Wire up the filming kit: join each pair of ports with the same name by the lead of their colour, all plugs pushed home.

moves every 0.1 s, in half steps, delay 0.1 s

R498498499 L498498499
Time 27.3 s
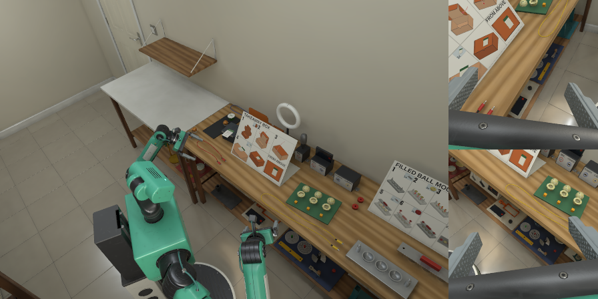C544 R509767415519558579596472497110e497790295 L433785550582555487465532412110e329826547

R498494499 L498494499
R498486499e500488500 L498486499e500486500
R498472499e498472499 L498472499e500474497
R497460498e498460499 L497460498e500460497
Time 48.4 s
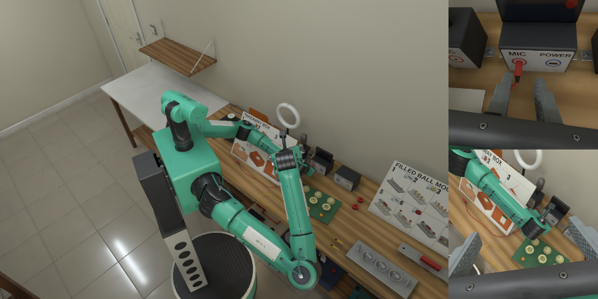C544 R542730479514557581596472503110e538752360 L587834545547567558563520425028e495780577

L439444427474546472500
L428454439482556477500
L418464450489562480500
L412470455491562481500
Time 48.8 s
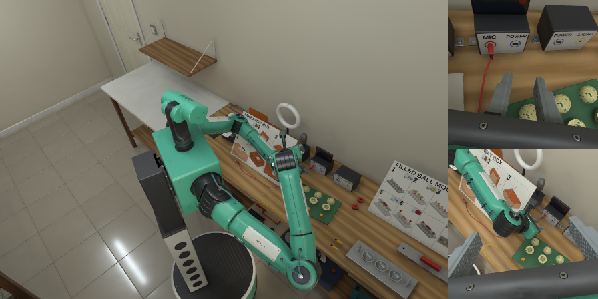C544 R542730480514557581596472503110e538752360 L576822530574562527538495408028e485780593

L411474459491564481500
L410474464492566480500
L412476475492564480500
L409478490494562481500
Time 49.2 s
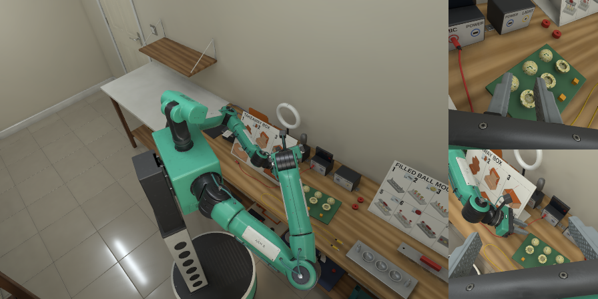C544 R542730480514557581596472503110e538752360 L558816521585551487493487401028e470777611

L405482514493550483500
L403486537490536486500
L406490556488528489500
L414492569490526490500
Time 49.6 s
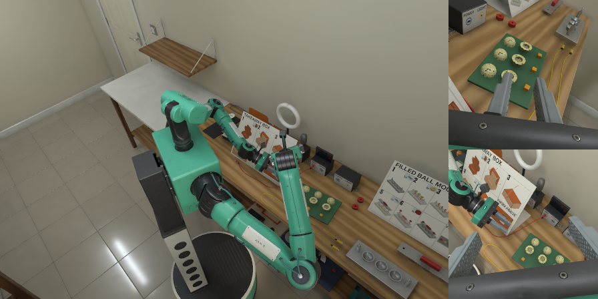C544 R542730480514557581596472503110e538752360 L539812523580539455457485411028e449772626

L419498577493526493500
L420500578495524494500
L421502581496522495500
L421504584498520496500
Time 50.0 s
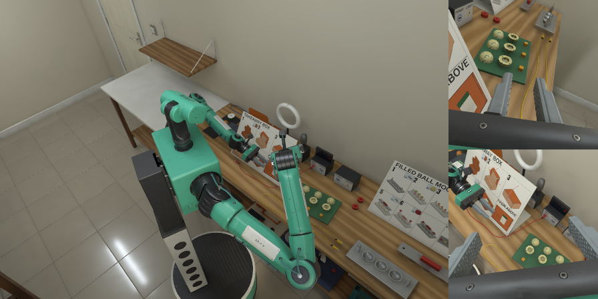C544 R542730480514557581596472503110e538752360 L522811538573532439441484421028e420766635

L421506584498518496500
L420506586500518497500
L419506587503516500500
L419508590504512498500
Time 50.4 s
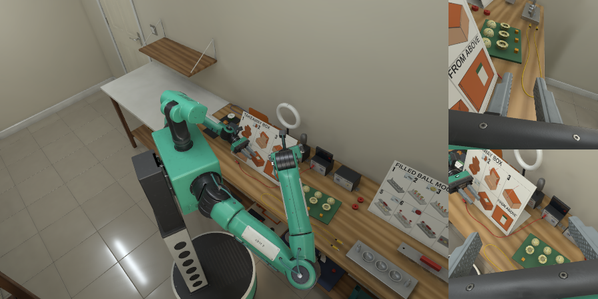C544 R542730480514557581596472503110e538752360 L505812556565530430431484430028e395759636

L419508590506510499500
L421506588507510497500
L424504594508508499500
L429500597507506500508
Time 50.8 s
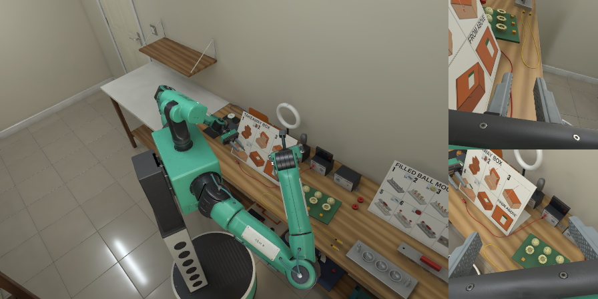C544 R542730480514558581596472503110e538752360 L488814575559532426425488435028e380745634

L440490602497504508500
L450482606487500515512
L464472607477496523500
L474464606470494525511
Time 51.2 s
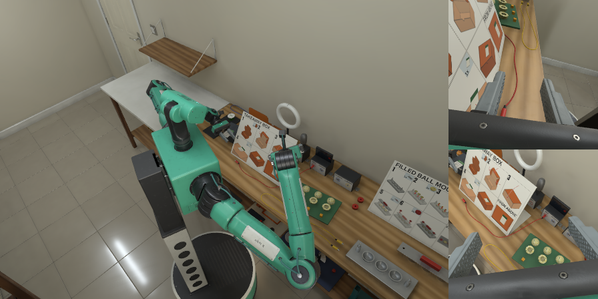C544 R542730480514558581596472503110e538752360 L475812597555534424424483437047e372734631

L486462607466494527500
L499468602466494525495
L531496588477494518500
L558526570490494510497
